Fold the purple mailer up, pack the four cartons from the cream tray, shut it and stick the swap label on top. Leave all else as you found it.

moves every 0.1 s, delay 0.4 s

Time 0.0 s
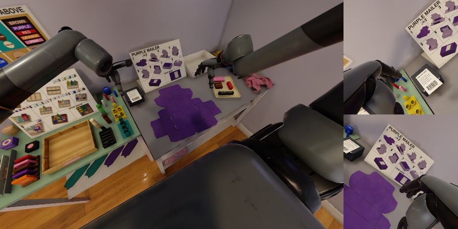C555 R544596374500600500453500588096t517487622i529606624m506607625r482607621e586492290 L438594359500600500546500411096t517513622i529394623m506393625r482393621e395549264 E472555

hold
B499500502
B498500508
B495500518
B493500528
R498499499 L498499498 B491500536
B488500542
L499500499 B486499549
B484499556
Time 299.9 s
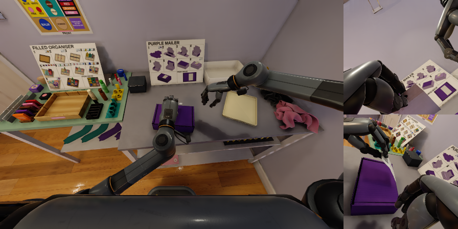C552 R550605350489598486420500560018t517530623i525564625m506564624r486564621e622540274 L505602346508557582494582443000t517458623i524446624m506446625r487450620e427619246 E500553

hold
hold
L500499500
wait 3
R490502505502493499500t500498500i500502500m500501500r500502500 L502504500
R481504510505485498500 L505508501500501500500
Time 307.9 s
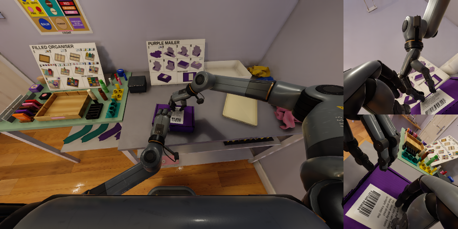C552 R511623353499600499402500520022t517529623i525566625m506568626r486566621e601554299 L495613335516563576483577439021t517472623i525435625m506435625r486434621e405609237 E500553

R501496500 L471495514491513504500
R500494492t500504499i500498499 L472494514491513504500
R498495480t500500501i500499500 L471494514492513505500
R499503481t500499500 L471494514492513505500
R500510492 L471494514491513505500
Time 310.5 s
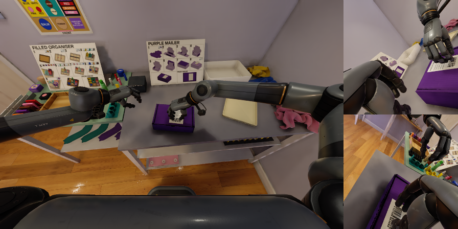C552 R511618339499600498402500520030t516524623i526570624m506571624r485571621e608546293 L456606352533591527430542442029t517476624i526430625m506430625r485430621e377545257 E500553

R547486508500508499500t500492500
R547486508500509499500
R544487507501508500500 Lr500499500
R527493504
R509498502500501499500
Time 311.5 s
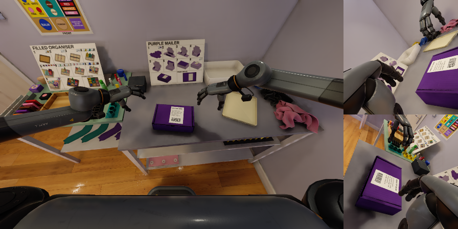C552 R549603346500600500410500543083t517497624i528596625m506597625r483596621e623537270 L456606352533591527430542442083t516503624i528404625m506403625r483403621e376545257 E500553

L500499499
L500499499
hold
hold
hold
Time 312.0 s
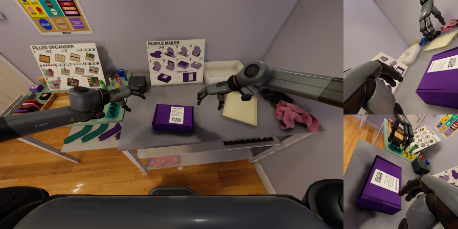C552 R550603346500600500410500543083t517497624i528596625m506597625r483596621e623537270 L456606352533591527430542442083t516503624i528404625m506403625r483403621e377544257 E500553

hold
hold
hold
hold
hold
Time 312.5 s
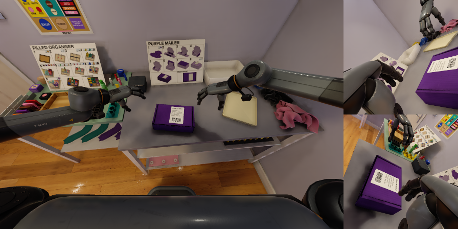C552 R550603346500600500410500543083t517497624i528596625m506597625r483596621e623537270 L456606351533591527430542442083t516503624i528404625m506403625r483403621e377544257 E500553

hold
hold
hold
hold
hold
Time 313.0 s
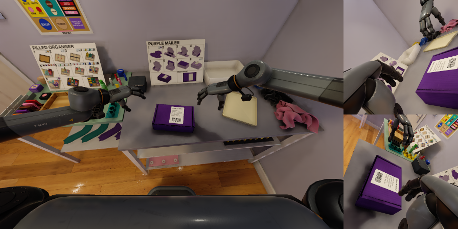C552 R550603346500600500410500543083t517497624i528596625m506597625r483596621e624537270 L456606351533591527430542442083t516503624i528404625m506403625r483403621e377544257 E500553

done
